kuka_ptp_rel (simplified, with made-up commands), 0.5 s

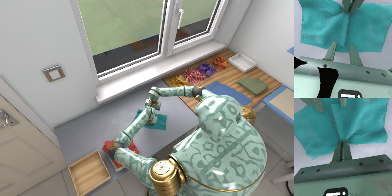R joints 77 13 -85 68 -129 94 75, 524 -35 15, -13 14 -98, 76 65 -1, 4. L joints 65 23 -77 101 -158 101 170, 460 37 26, 11 -15 -98, -78 -62 0, 36. Torso joints 276. Base. Camera 32 397 1049, 49 -37 -79, -56 -83 5

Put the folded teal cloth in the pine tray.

R: GRIP(0.0)
L: PTP_REL {A1 -1.21, A2 0.89, A3 -0.27, A4 0.42, A5 -0.26, A6 -1.28, A7 -0.67}
